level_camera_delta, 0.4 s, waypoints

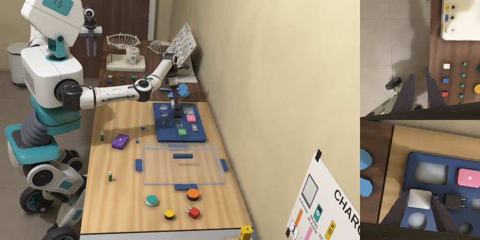R 79 1025 1761, 21 98 3, 13 0 -99, 53. L -449 930 2081, 0 100 1, 96 0 28, 26. Base. Camera 1091, 5 55 84, 100 -10 0

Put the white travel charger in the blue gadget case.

R501508500500500500489 B500500500
